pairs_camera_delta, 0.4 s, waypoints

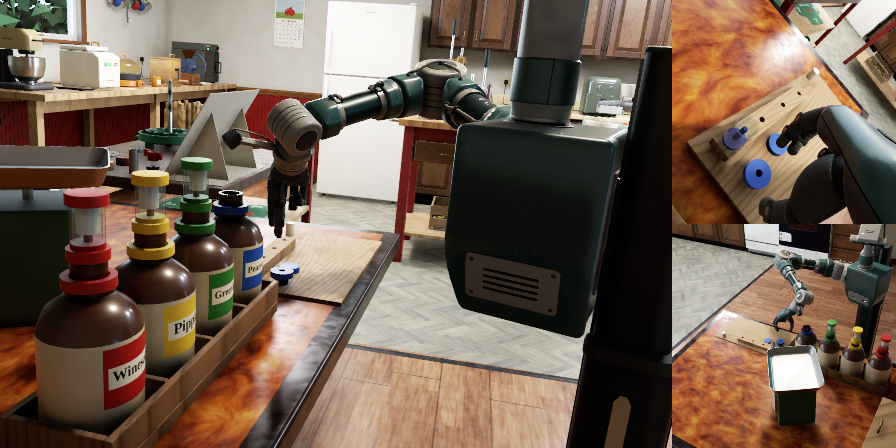R -110 2 1162, -7 96 26, -13 -26 96, 55, tips 15 12 124, 24 82 125, 6 82 125, -10 40 66, -22 39 60. Base. Camera 1202, 7 -96 -25

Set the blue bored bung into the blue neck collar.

position x=+10 y=+49 z=+42 rotation rx=-1.3 ry=+14.1 rz=+3.6 grip=-1 thumb thumb_x=+0 thumb_y=+1 thumb_z=+0 index index_x=+0 index_y=-1 index_z=+0 middle middle_x=+0 middle_y=-1 middle_z=+0 ring ring_x=+0 ring_y=+0 ring_z=+0 little little_x=+0 little_y=+0 little_z=+0 | base forward=+0 left=+0 turn_left=+0.0
